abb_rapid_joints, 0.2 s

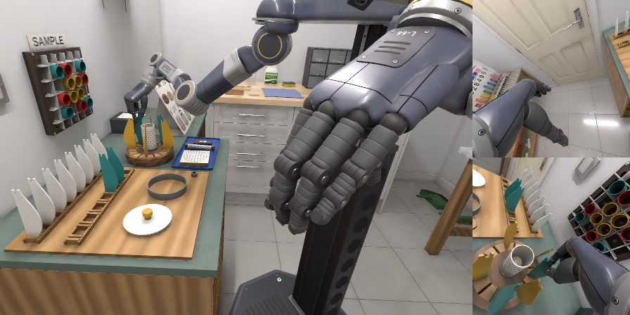R joints 43 56 46 57 4 -104 -91, 421 -601 148, 7 0 -100, 94 34 7, 0, tips 15 40 124, 16 54 126, 6 45 63, -10 42 56, -22 42 51. L joints 86 79 -49 127 83 -99 33, 361 311 359, 0 0 -100, -100 0 0, 96, tips 15 12 123, 21 -106 124, 4 -106 125, -13 -107 122, -28 -104 102. Torso joints 651. Base. Camera 537 449 485, -43 -79 -44, -89 46 5
T_ROB_R: MoveAbsJ [42.9,56.5,45.6,57.3,4.5,-104.1,-91.3], vmax, fine, tool0;
T_ROB_R: g_MoveTo 0.0;
T_ROB_R: Set_thumb [14.9,40.4,124.2];
T_ROB_R: Set_index [16.3,53.6,125.7];
T_ROB_R: Set_middle [6.2,45.0,62.6];
T_ROB_R: Set_ring [-10.3,42.2,56.1];
T_ROB_R: Set_little [-22.0,42.1,50.7];
T_ROB_L: MoveAbsJ [86.3,79.5,-49.1,126.9,83.4,-98.8,32.7], vmax, fine, tool0;
T_ROB_L: g_MoveTo 96.0;
T_ROB_L: Set_thumb [15.1,12.0,123.1];
T_ROB_L: Set_index [21.1,-105.7,124.2];
T_ROB_L: Set_middle [4.0,-106.2,125.3];
T_ROB_L: Set_ring [-12.5,-106.9,121.5];
T_ROB_L: Set_little [-28.1,-104.4,102.2];
Set_torso [651.2];
Set_base [0.0,0.0,0.0];

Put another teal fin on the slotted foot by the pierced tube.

T_ROB_R: MoveAbsJ [44.9,58.5,45.2,52.2,3.5,-103.5,-90.4], vmax, fine, tool0;
T_ROB_R: Set_thumb [16.0,49.7,120.9];
T_ROB_R: Set_index [17.3,45.4,122.9];
T_ROB_R: Set_middle [6.2,45.0,62.4];
T_ROB_R: Set_ring [-10.5,42.4,56.0];
T_ROB_R: Set_little [-21.6,42.1,50.6];
Set_base [-0.1,-0.1,0.0];
